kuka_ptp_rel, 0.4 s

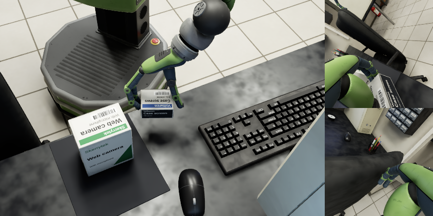R joints -50 43 -35 77 -14 39 31, 721 13 249, 0 0 -100, 100 0 0, 118, tips 15 -28 141, 23 110 144, 6 110 144. L joints 97 28 68 105 -3 40 -108, 510 571 99, 30 17 -94, -49 87 0, 87, tips 14 12 145, 23 -90 144, 6 -90 144. Torso joints 340. Camera 974 815 820, -51 -26 -82, -48 88 2

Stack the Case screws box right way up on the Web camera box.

R: PTP_REL {A1 0.03, A2 0.06, A3 0.02, A4 -0.10, A5 0.02, A6 0.06, A7 -0.01}
L: PTP_REL {A1 -5.30, A2 -8.54, A3 -0.61, A4 -3.76, A5 3.48, A6 -0.54, A7 12.92}
L: GRIP(72.2)
